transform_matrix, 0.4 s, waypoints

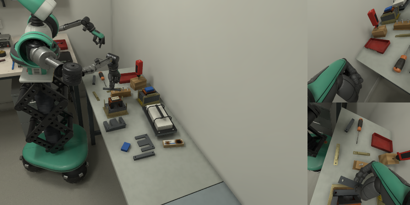R 435 -201 131, -13 -41 -90, 27 86 -43, 6, tips 13 35 123, 23 54 124, 6 58 123, -10 43 56, -22 42 51. L 409 323 195, 0 1 -100, -95 30 0, 0, tips 21 -44 81, 18 -47 124, 6 -44 75, -10 -40 66, -22 -39 59. Base. Camera 286 -1535 1005, 26 76 -59, 96 -27 8
right matrix: -0.954 0.270 -0.129 0.435 0.299 0.864 -0.406 -0.201 0.002 -0.426 -0.905 0.131; gripper: 0.006; thumb: 0.013 0.035 0.123; index: 0.023 0.054 0.124; middle: 0.006 0.058 0.123; ring: -0.010 0.043 0.056; little: -0.022 0.042 0.051
left matrix: -0.298 -0.955 0.005 0.409 -0.955 0.298 0.006 0.323 -0.007 -0.002 -1.000 0.195; gripper: 0.000; thumb: 0.021 -0.044 0.081; index: 0.018 -0.047 0.124; middle: 0.006 -0.044 0.075; ring: -0.010 -0.040 0.066; little: -0.022 -0.039 0.059
base: 0.000 0.000 0.000

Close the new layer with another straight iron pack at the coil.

right matrix: -0.994 -0.098 0.049 0.435 -0.110 0.877 -0.468 -0.202 0.003 -0.470 -0.883 0.091; gripper: 0.000; thumb: 0.018 0.060 0.112; index: 0.021 0.042 0.119; middle: 0.005 0.046 0.118; little: -0.021 0.041 0.052
left matrix: -0.300 -0.954 0.006 0.409 -0.954 0.300 0.007 0.322 -0.009 -0.003 -1.000 0.196; index: 0.017 -0.049 0.125; middle: 0.006 -0.044 0.074; ring: -0.010 -0.040 0.067
